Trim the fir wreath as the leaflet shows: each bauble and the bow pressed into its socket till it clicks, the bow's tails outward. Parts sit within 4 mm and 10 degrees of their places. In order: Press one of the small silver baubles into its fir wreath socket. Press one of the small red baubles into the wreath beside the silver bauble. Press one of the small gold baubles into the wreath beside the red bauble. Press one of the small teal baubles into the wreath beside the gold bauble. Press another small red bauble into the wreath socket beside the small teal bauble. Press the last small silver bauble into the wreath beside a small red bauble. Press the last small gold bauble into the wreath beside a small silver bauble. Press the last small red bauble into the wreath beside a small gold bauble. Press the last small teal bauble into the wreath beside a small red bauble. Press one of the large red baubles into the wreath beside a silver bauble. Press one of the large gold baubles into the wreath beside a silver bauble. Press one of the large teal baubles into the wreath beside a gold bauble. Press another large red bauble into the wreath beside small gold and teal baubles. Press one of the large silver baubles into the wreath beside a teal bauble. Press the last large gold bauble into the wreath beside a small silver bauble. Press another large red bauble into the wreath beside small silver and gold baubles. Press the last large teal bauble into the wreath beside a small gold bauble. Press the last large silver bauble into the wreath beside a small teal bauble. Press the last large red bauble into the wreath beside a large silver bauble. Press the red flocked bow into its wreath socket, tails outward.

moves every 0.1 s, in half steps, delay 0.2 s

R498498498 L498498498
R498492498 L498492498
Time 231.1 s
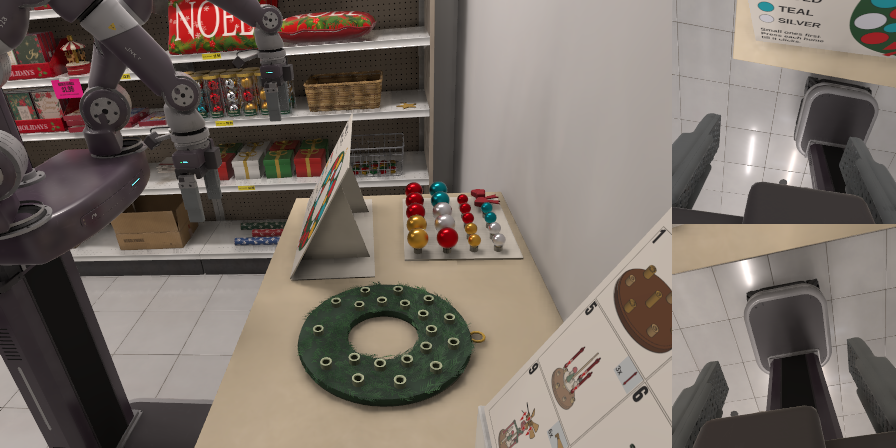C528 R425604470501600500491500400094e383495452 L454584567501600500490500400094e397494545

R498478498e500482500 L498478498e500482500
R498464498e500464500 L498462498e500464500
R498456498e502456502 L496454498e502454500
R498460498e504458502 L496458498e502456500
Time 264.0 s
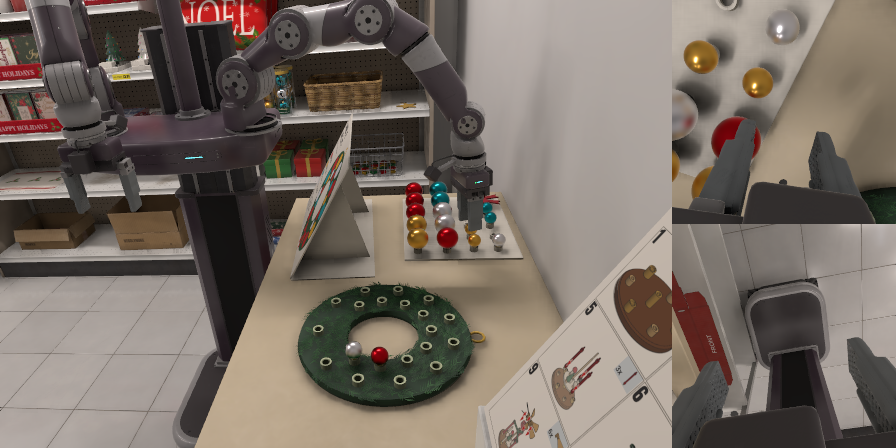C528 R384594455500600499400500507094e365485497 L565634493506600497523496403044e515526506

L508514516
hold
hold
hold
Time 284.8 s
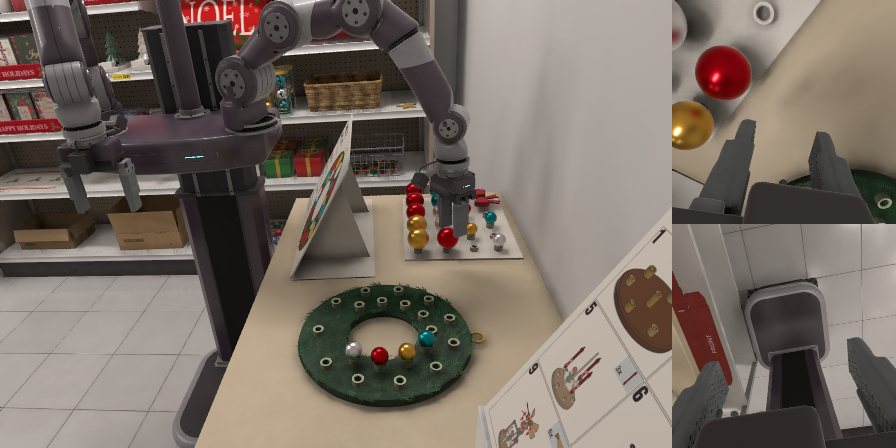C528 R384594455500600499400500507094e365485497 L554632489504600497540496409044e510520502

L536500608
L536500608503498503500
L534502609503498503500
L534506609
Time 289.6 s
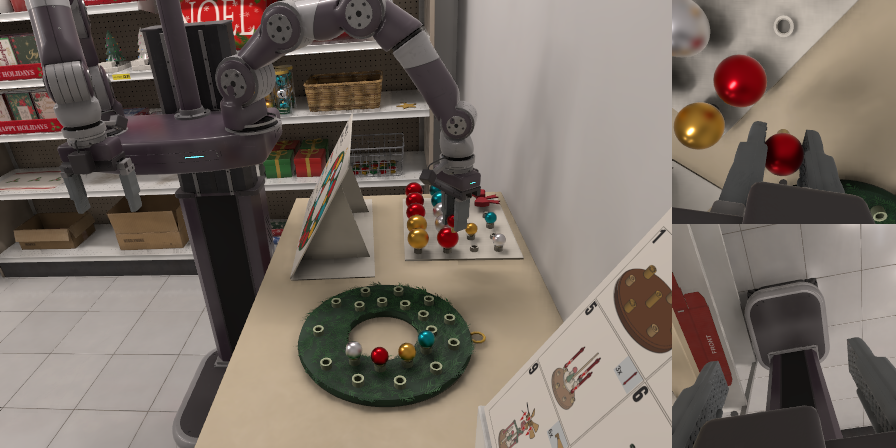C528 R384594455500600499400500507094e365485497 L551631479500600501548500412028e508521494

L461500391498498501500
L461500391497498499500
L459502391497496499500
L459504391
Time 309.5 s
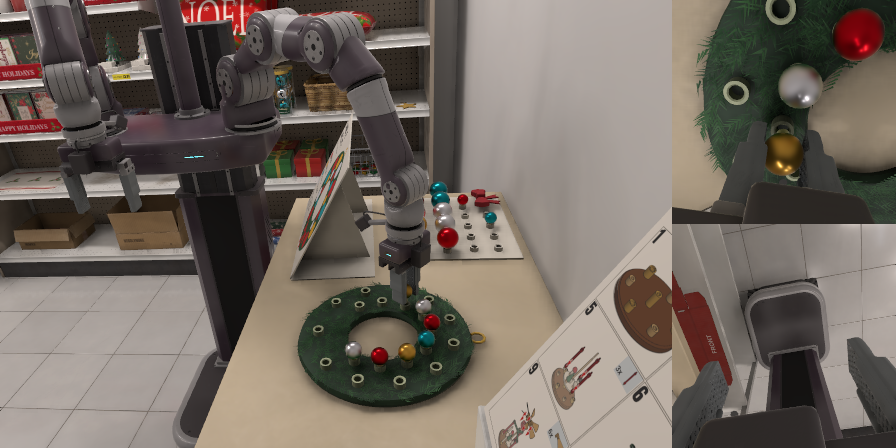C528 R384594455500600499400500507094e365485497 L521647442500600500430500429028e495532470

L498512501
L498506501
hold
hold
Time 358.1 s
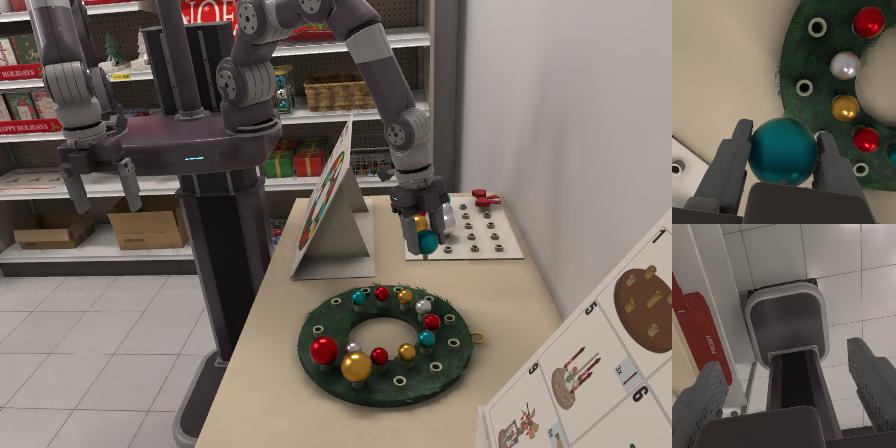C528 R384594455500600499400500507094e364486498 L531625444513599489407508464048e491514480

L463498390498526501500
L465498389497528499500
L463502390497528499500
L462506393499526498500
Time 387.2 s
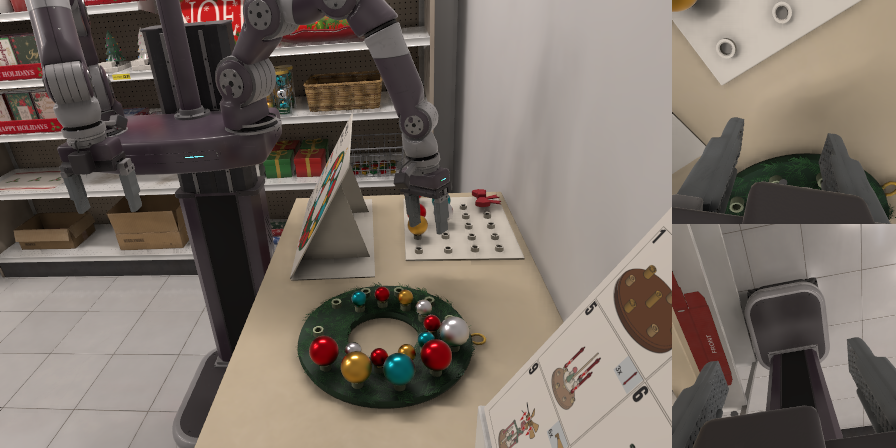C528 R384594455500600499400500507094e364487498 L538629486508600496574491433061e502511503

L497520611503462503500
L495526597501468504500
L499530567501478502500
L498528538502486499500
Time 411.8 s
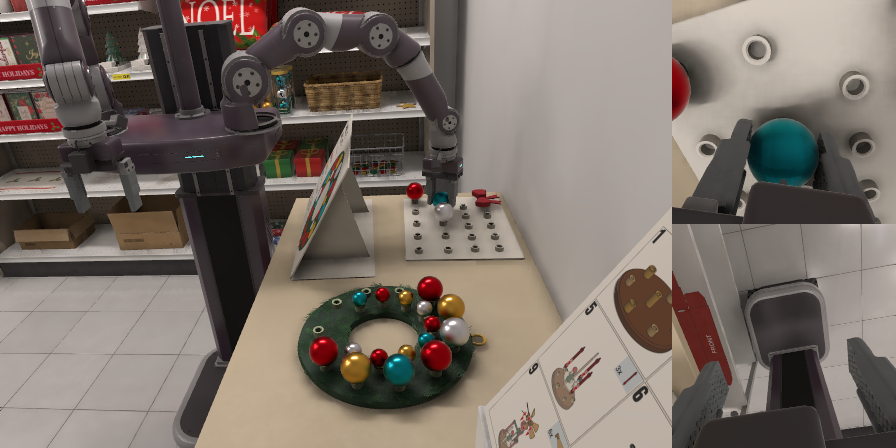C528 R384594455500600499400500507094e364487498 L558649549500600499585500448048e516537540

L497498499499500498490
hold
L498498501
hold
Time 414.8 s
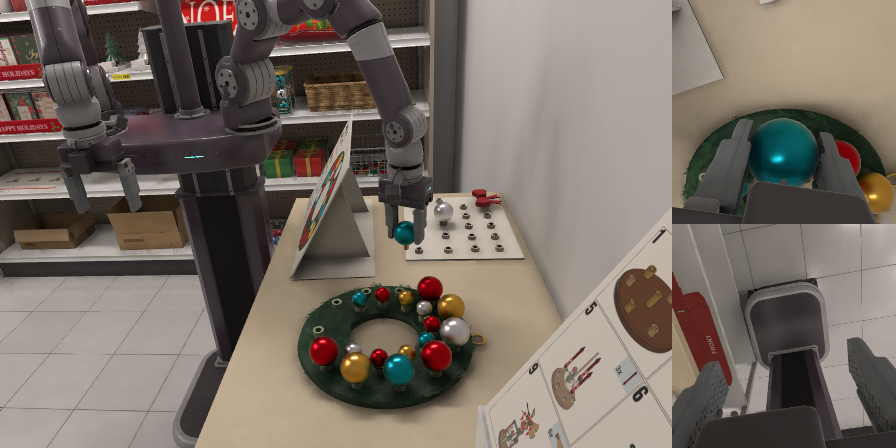C528 R384594455500600499400500507094e364487498 L523628461500600501586500448048e493512485

L486524475
L494516491
hold
hold
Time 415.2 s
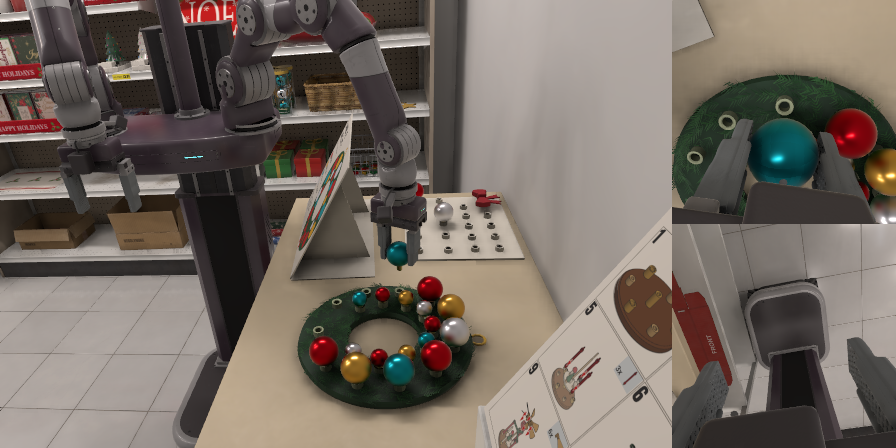C528 R384594455500600499400500507094e364487499 L520632454500600500586500448048e492516480

hold
hold
hold
L497498503
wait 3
L499514503
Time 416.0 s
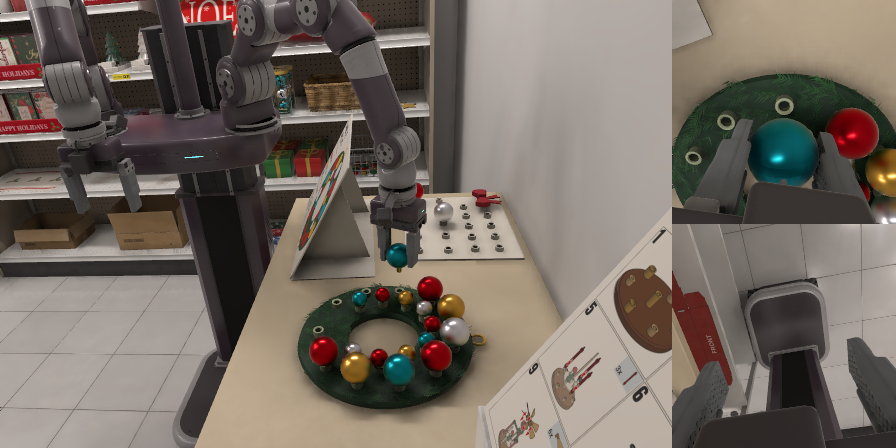C528 R384594455500600499400500507094e364487498 L520632454500600500586500448048e492516480

L498530501
L498538501
L498536501
L498530501
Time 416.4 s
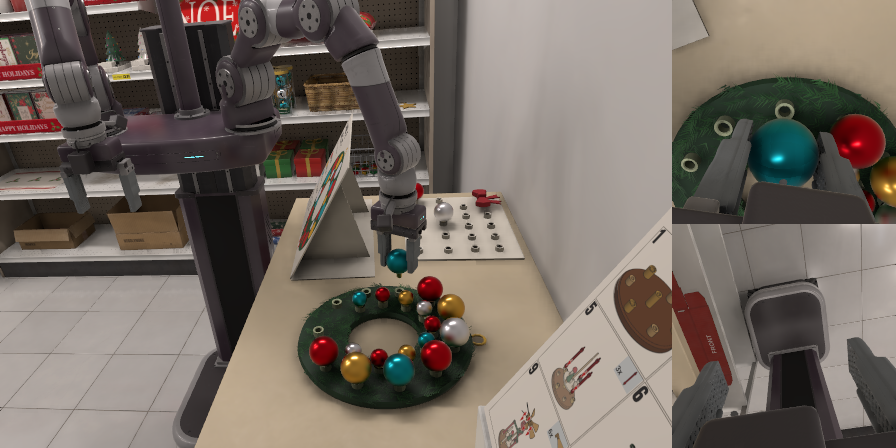C528 R384594455500600499400500507094e364487498 L520638454499600500586500448048e493521478

L498524501
L499520503
L501516502
L498514501
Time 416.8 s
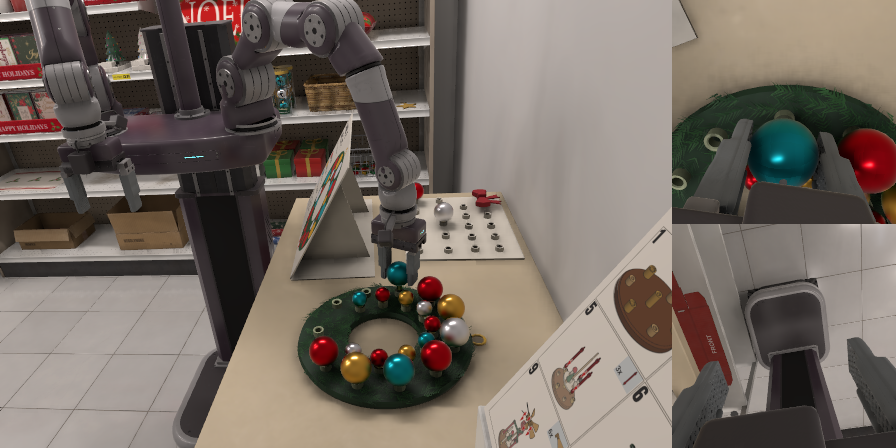C528 R384594455500600499400500507094e364487498 L520644454500600500586500448048e495526477

L498512501
L498508501
hold
hold
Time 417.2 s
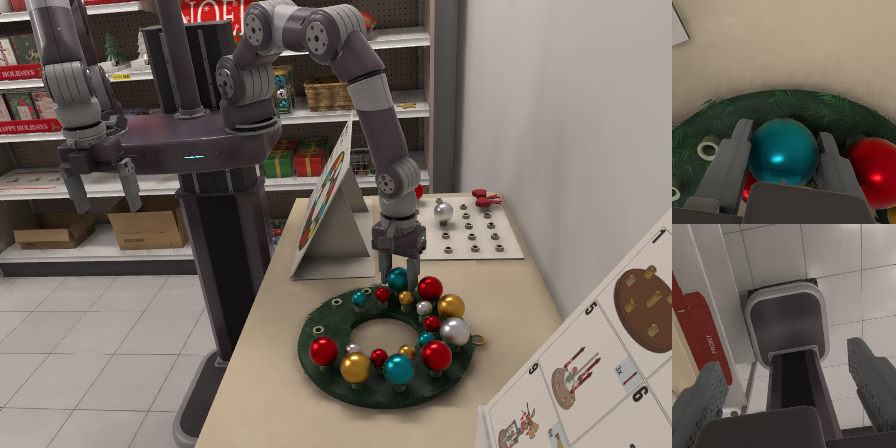C528 R384594455500600499400500507094e364487498 L520646454499600500586500448048e495528476

hold
L498500501499500498515
L500498500499500498509
hold
L499496503
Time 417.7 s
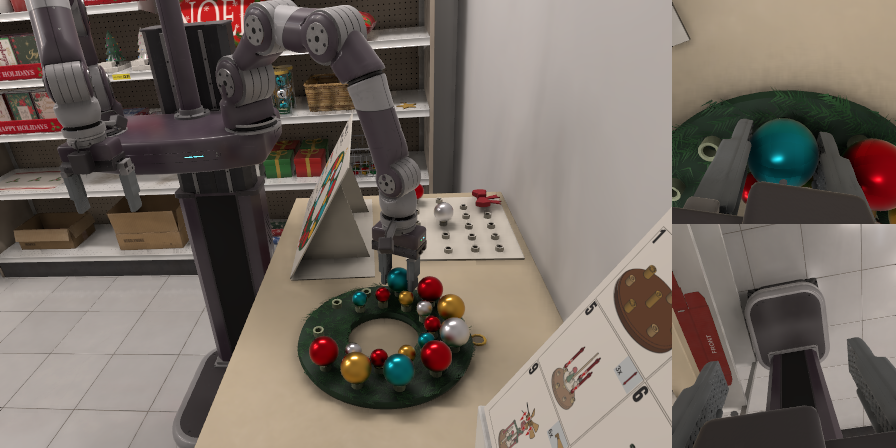C528 R384594455500600499400500507094e364487498 L520647454499600500586500448063e495528476

hold
hold
hold
hold
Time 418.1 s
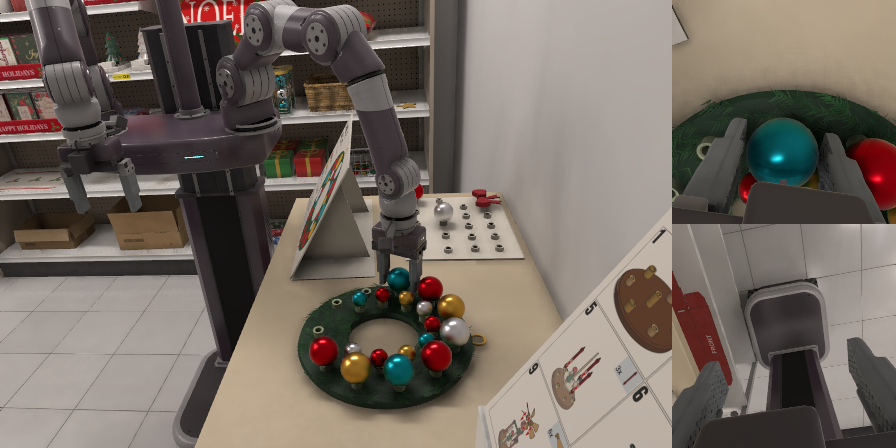C528 R384594455500600499400500507094e364487498 L520646454500600500586500448057e495528476

L499482503
L500464506
L508450525
L518446546
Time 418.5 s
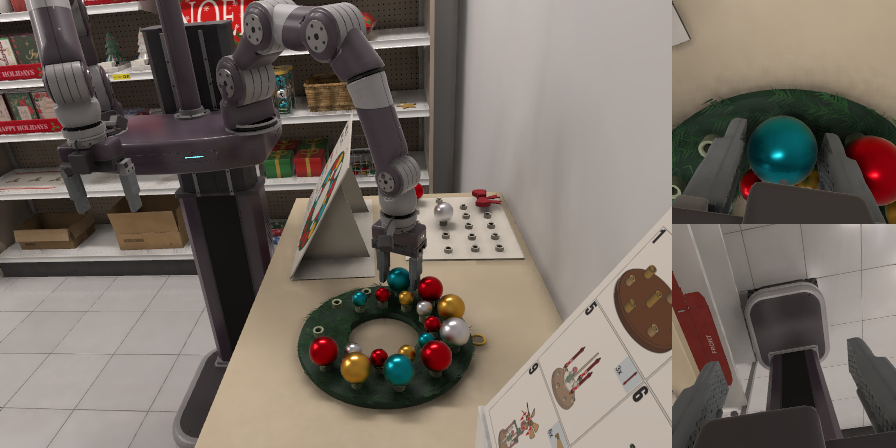C528 R384594455500600499400500507094e364487498 L520643454500600500586500448057e495525477

L530454570
L539464588500500500504
L543476599
L544484601
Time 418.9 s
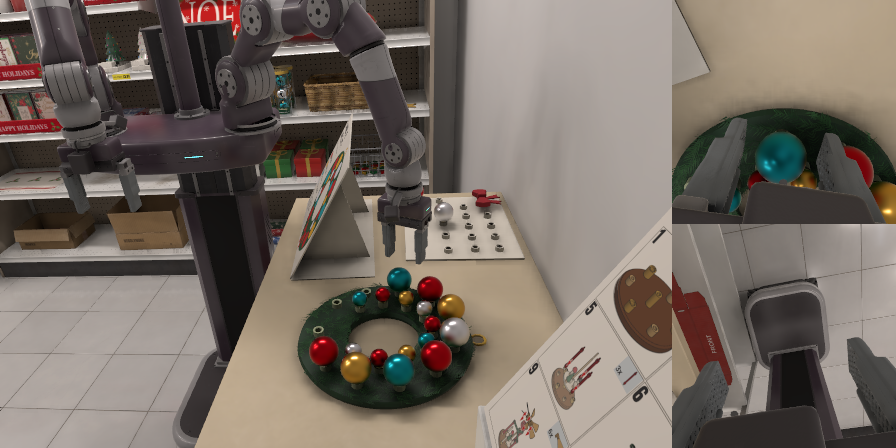C528 R384594455500600499400500507094e364487498 L526634467500600499586499448061e497516487

L544492601
L544494601
L544498601
L543500603
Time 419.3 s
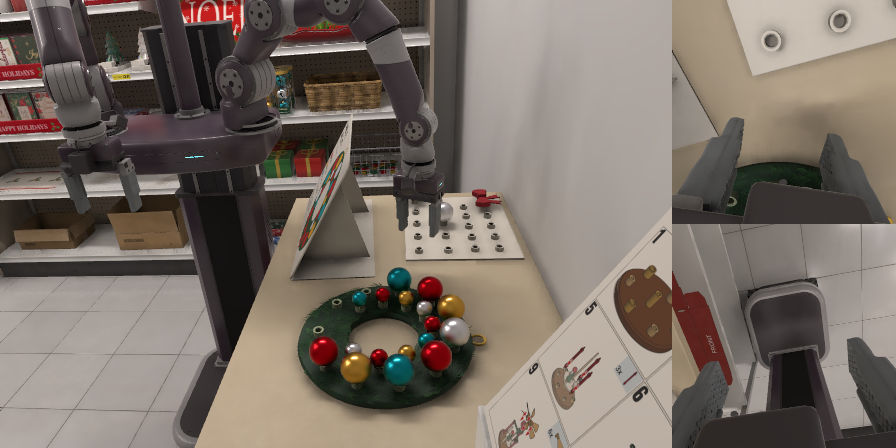C528 R384594455500600499400500507094e364487498 L536632488500600499586499448061e503514501

L544500601
L544502601
L545506603
L544508601
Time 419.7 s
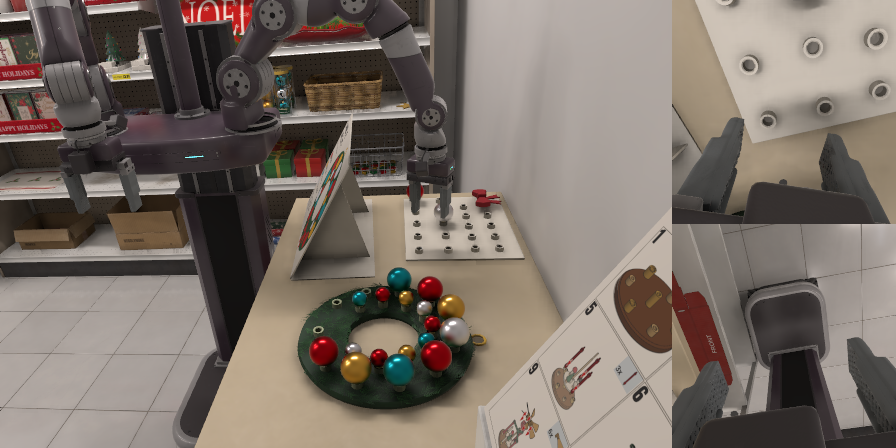C528 R384594455500600499400500507094e364487498 L545632508500600499586499448061e508516514

L540512592
L533518579
L525522557
L515520533
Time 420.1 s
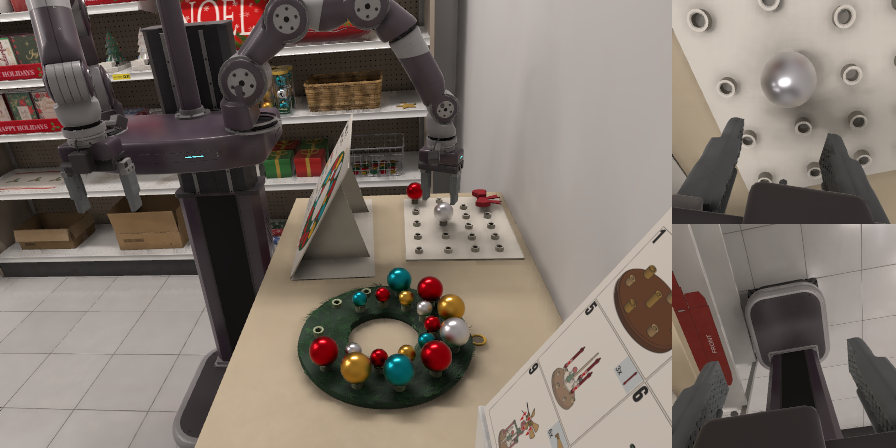C528 R384594455500600499400500507094e364487498 L554636529500600499586500448061e512522526

L505514513
L500504504500500500500
hold
hold
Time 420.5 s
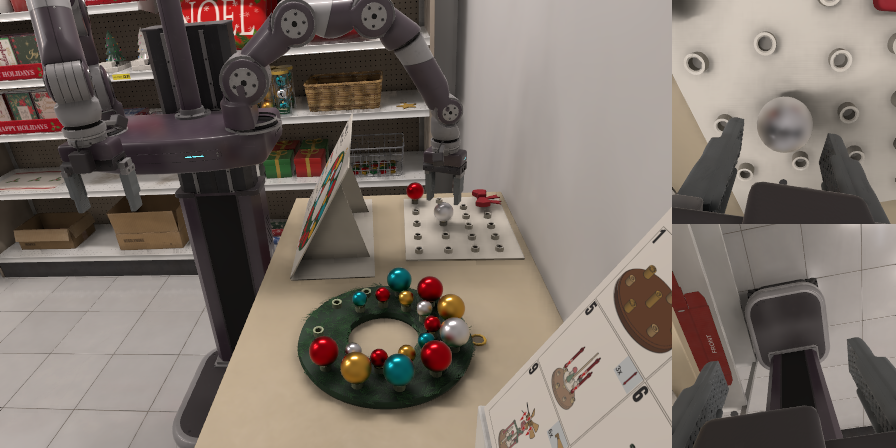C528 R384594455500600499400500507094e364487498 L556638532500600499586500448061e514525529

hold
hold
hold
L499498498
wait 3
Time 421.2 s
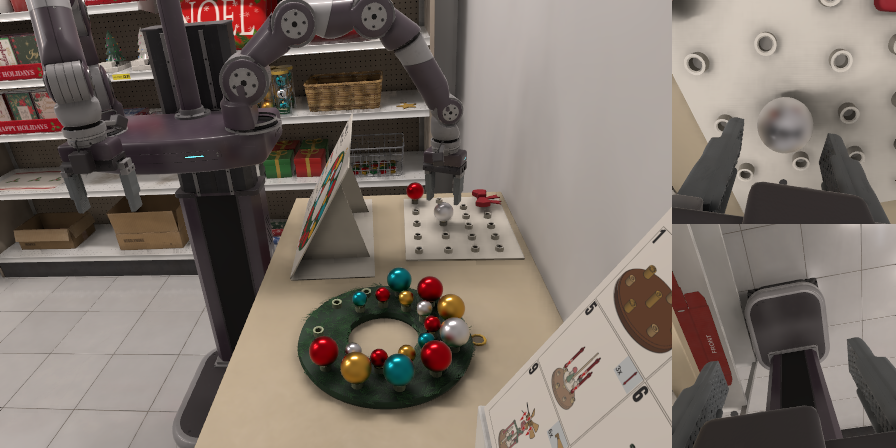C528 R384594455500600499400500507094e364487498 L556638532500600499586500448061e514526529

L498512501
L500528500
L499540498
L499540498
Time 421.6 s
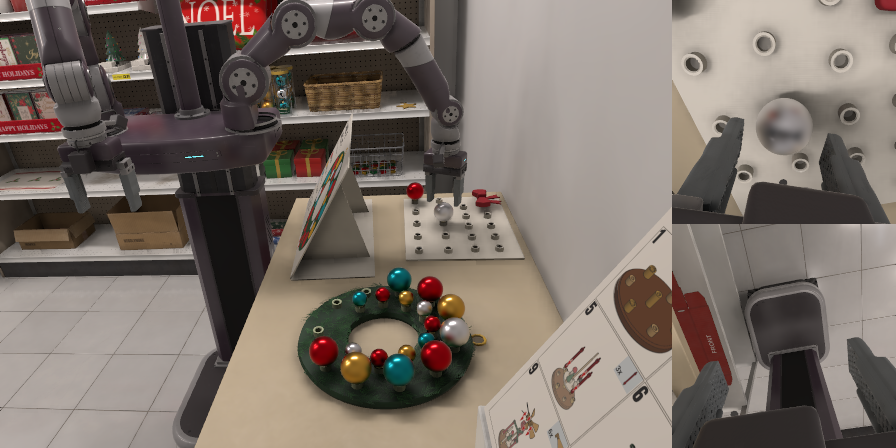C528 R384594455500600499400500507094e364487498 L556641532500600499586500448061e515528529

L498532501
L498520501
L498508501
hold
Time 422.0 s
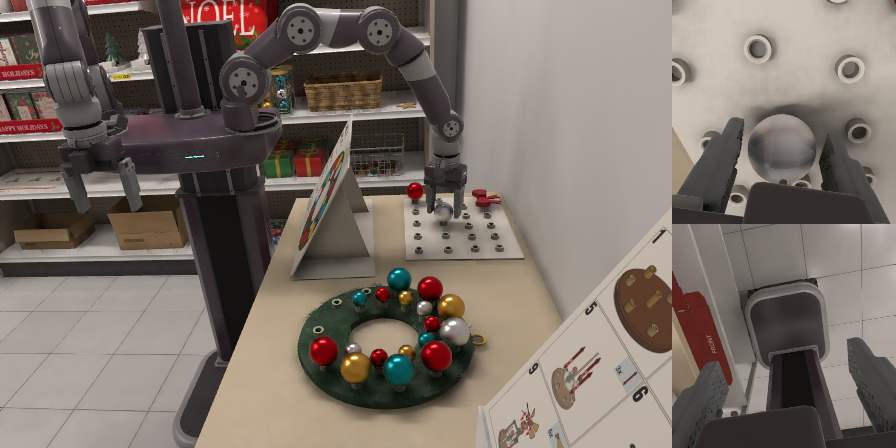C528 R384594455500600499400500507094e364487498 L556648531500600499586500448061e516534529

hold
L498498501500500500460
L498498501500500500460
L497498499500500500460
L497498499500500500490
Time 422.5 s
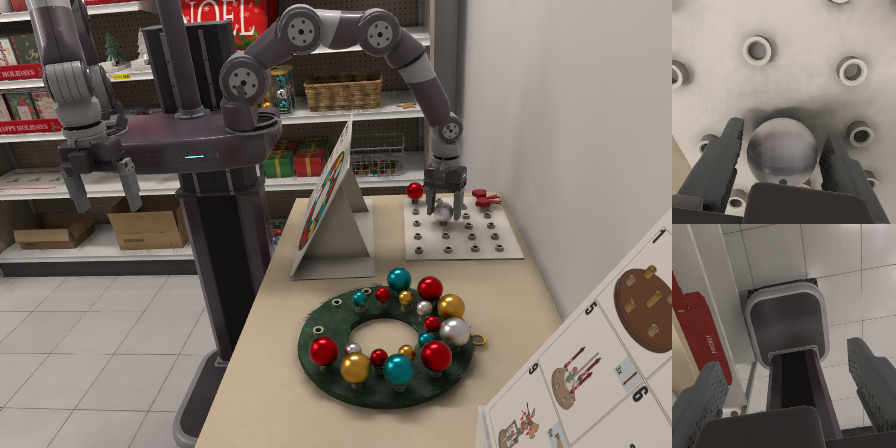C528 R384594455500600499400500507094e364487498 L556649531500600499586500448049e517534529

L498498501500500500490
L498498501499500498490
hold
hold
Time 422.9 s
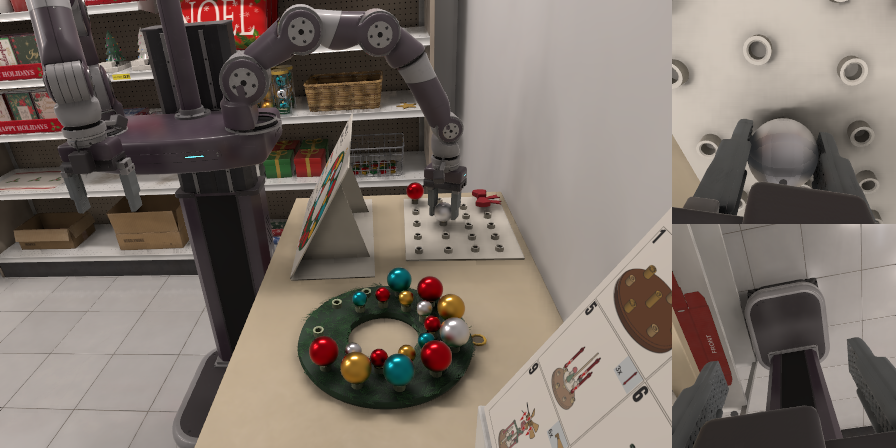C528 R384594455500600499400500507094e364487498 L556649531500600499586500448048e516534529

hold
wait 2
L500480500
L499460498
L497436486500498500500
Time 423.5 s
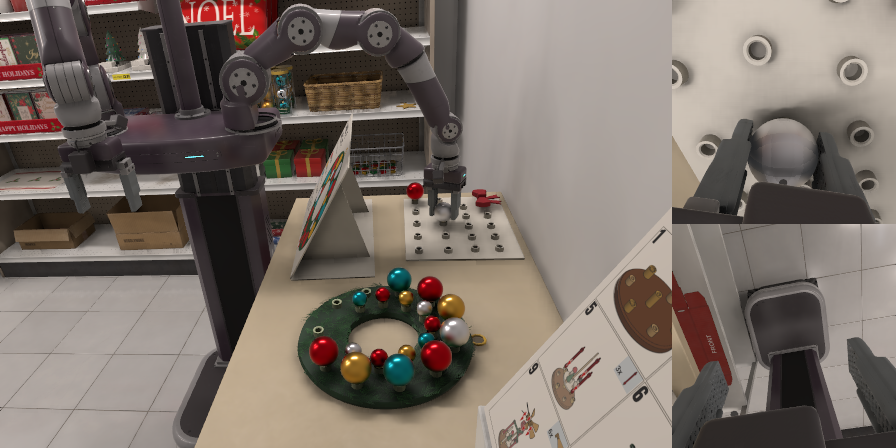C528 R384594455500600499400500507094e364487498 L556648531500600499586499448048e516533529

L493422471501496502500
L492420443501492502500
L491430418501488502500
L490446399501486502500
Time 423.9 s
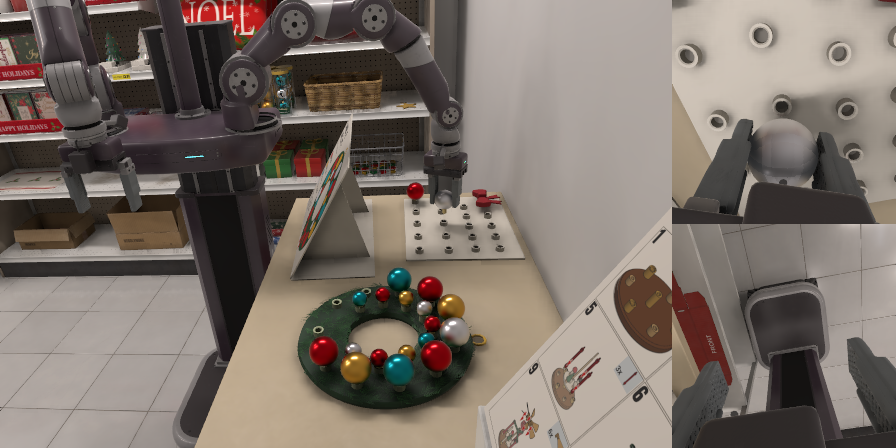C528 R384594455500600499400500507094e364487498 L556633525501600500587499451048e512521525

L489462390498486501500
L489474386498484501500
L487482385498484501500
L480488383500484500500
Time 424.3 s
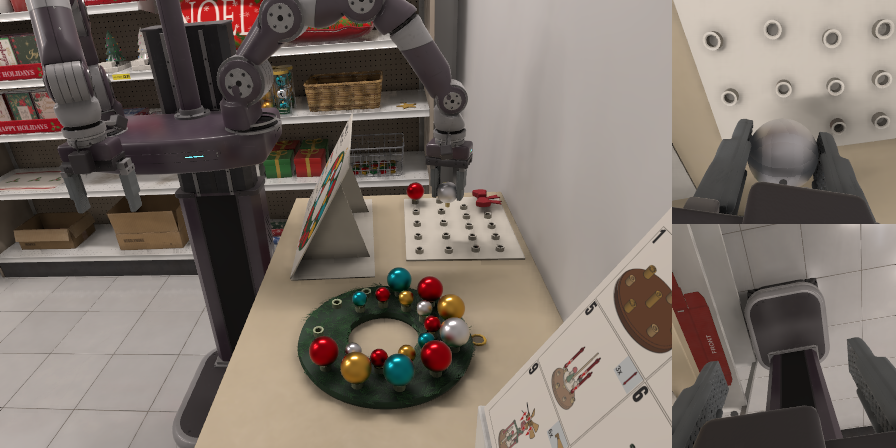C528 R384594455500600499400500507094e364487498 L554625506500600500591500459048e508515512

L474494386500482500500
L463496390498482501500
L452498394498482501500
L438498402497482499500
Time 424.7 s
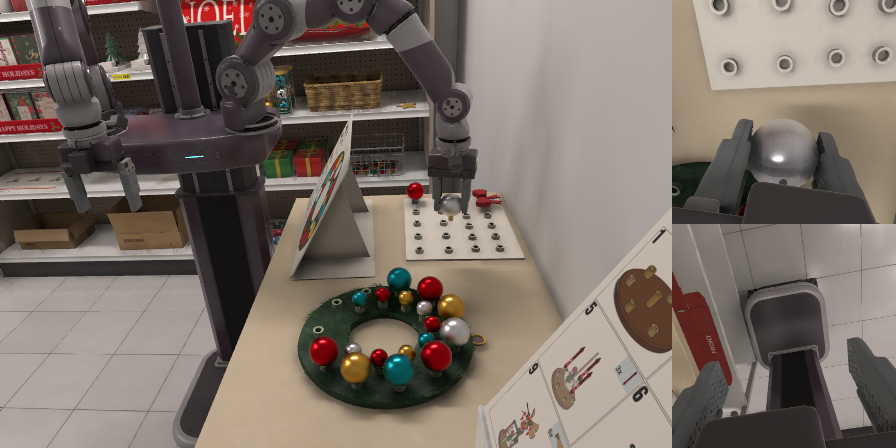C528 R384594455500600499400500507094e364487498 L550623483500600501596500471048e505515498

L423502414498482501500
L408504431498482501500
L396506444498484501500
L388510462498484501500
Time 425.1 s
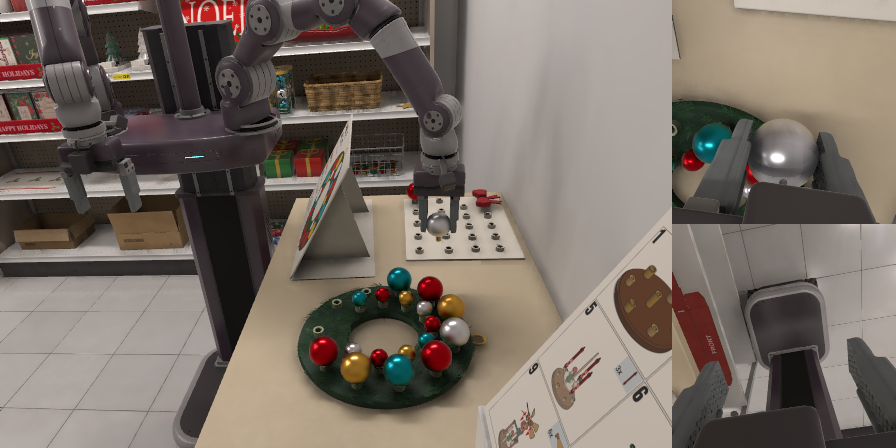C528 R384594455500600499400500507094e364487498 L534624461501600500599500485048e497513487

L387514476501486502500
L394520488501488502500
L406524496499492503500
L434528502499494503500
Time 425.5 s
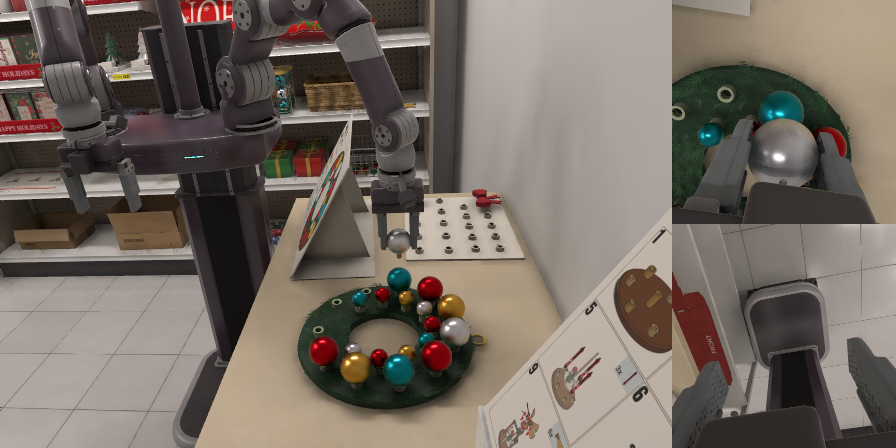C528 R384594455500600499400500507094e364487498 L512627455501600500600499495048e486510481

L465528503
L484520502
hold
hold
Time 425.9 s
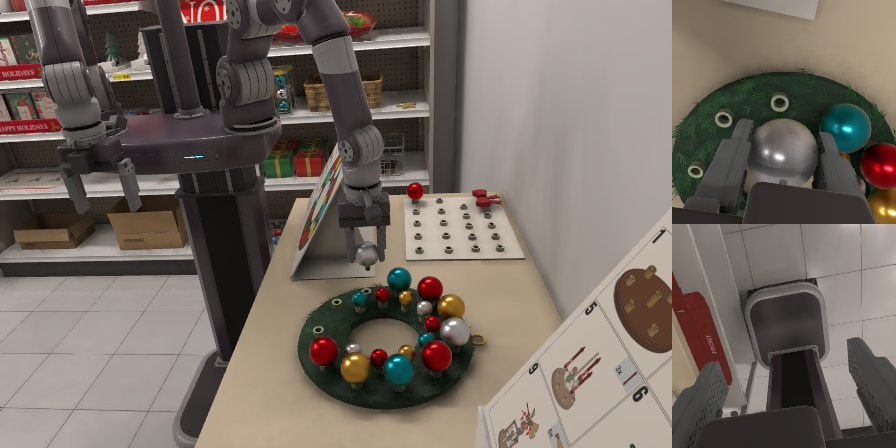C528 R384594455500600499400500507094e364487498 L503632455500600500600500498048e484512478

hold
hold
hold
L500498504
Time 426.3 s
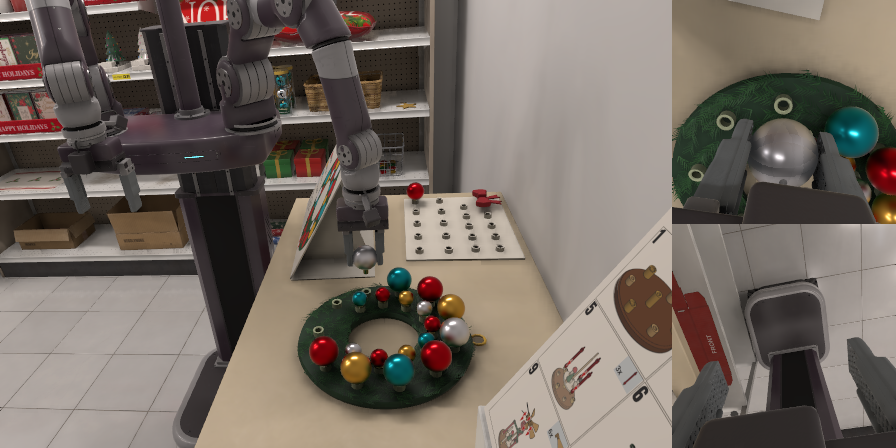C528 R384594455500600499400500507094e364487498 L503632455500600500600500498048e484512478

hold
hold
hold
L496514501
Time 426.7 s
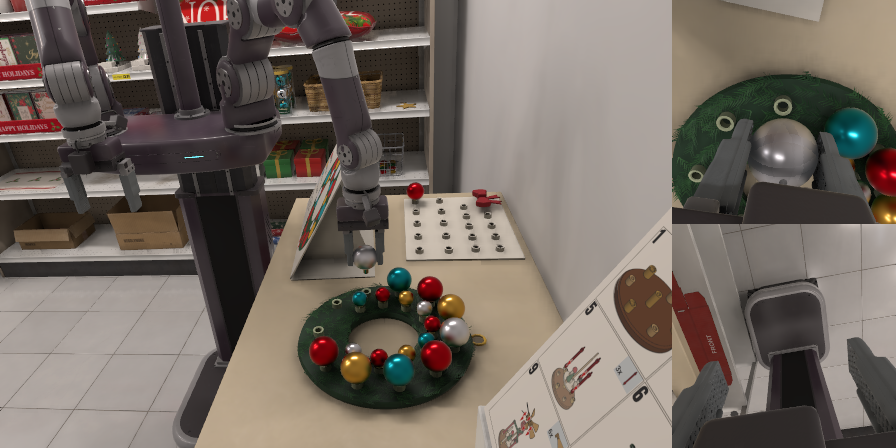C528 R384594455500600499400500507094e364487498 L503633455500600500600500497048e484512478

L496530501
L496538501
L499536498
L498530501499500498500
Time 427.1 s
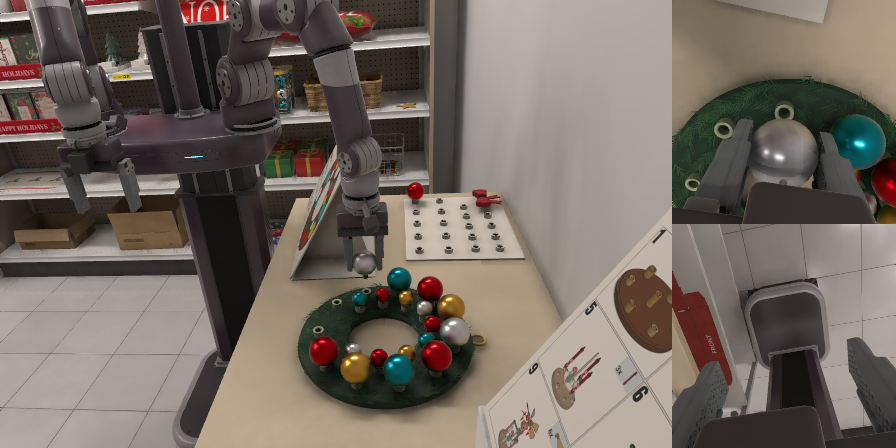C528 R384594455500600499400500507094e364487498 L503638455499600500600501498048e485517476

L499524503
L497520503
L496516501
L498514501
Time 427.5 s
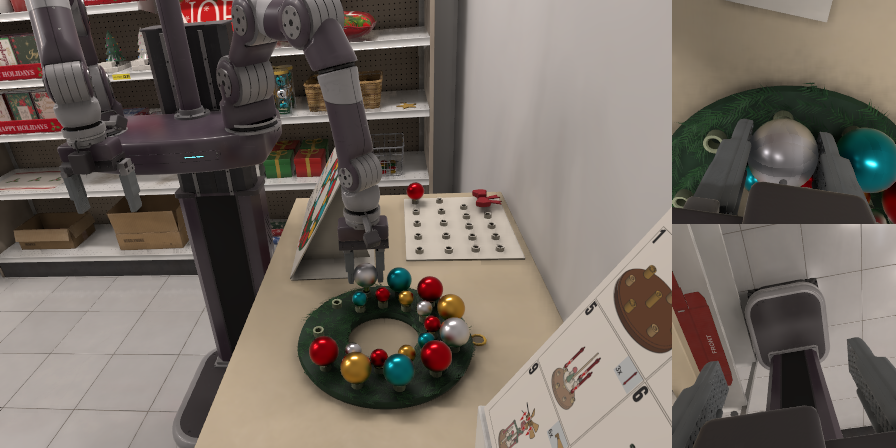C528 R384594455500600499400500507094e364487498 L503644455500600500600500498048e487522474

L499512503
L499508503
hold
hold
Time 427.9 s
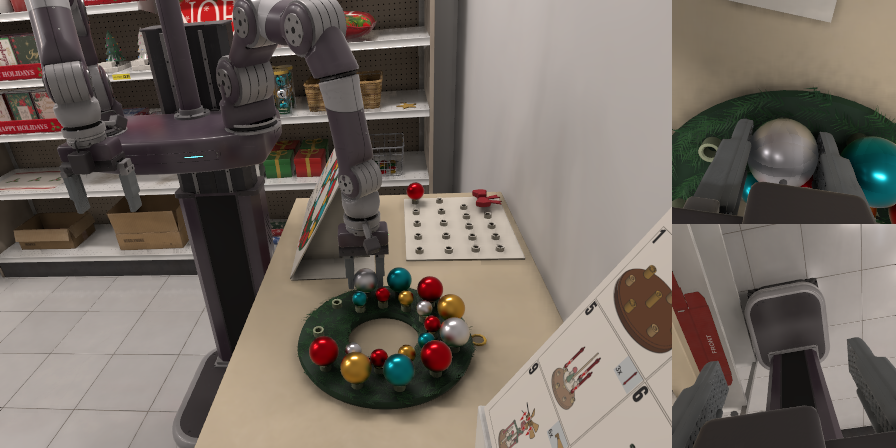C528 R384594455500600499400500507094e364487498 L503646455500600499600500497048e487524473

hold
L499502503500500500515
L499500503500500500509
hold
hold
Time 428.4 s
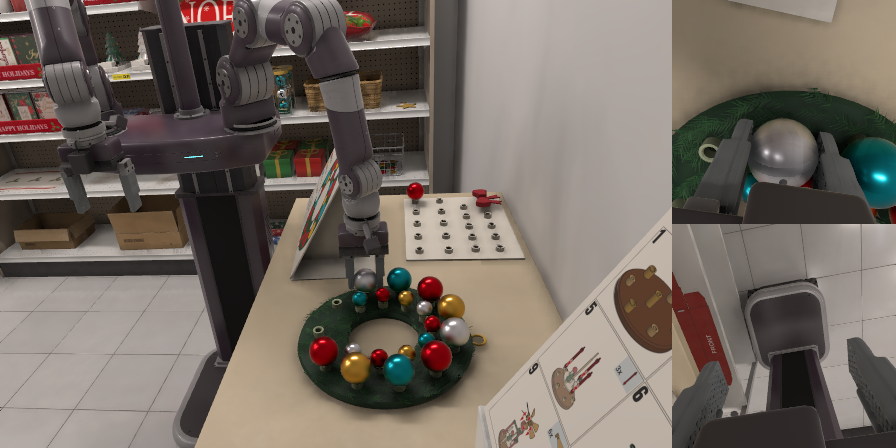C528 R384594455500600499400500507094e364487498 L503647455499600500600501497063e487524473

hold
hold
hold
hold
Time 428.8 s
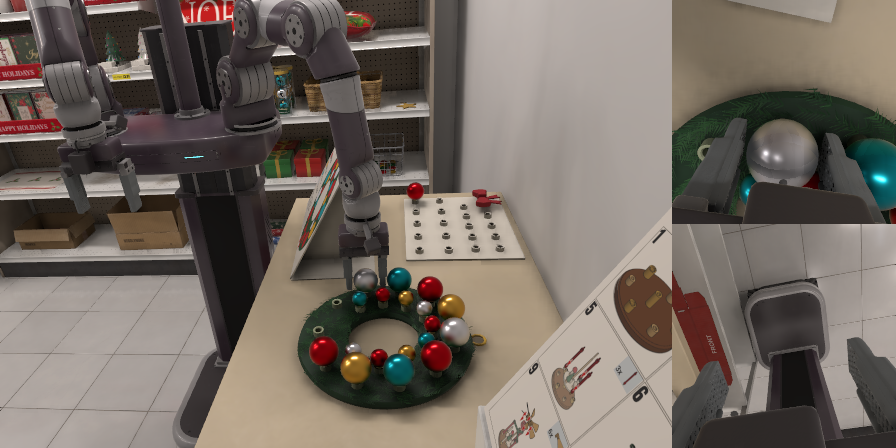C528 R384594455500600499400500507094e364487498 L503647455500600500600500497057e487524473

L498480501
L503462501
L517442504499502498500
L535436508500504500500
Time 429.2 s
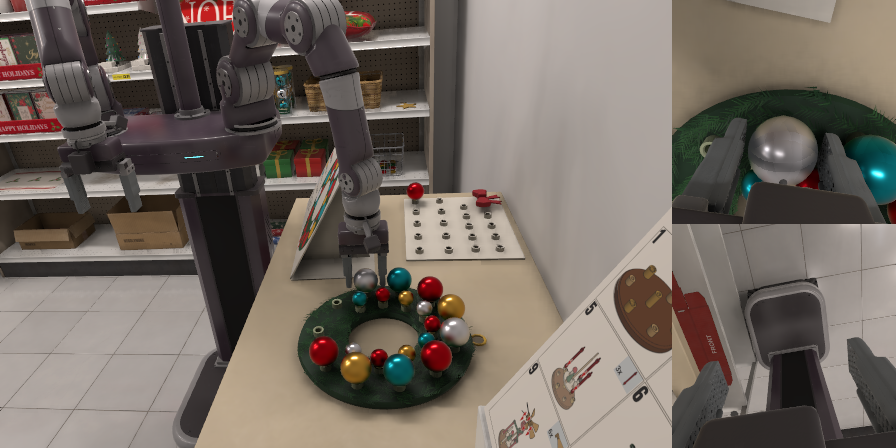C528 R384594455500600499400500507094e364487498 L503643455500600500600500497057e487521474

L563446512500508500500
L588464515500512500500
L604482519500516500500
L609494526502518499500
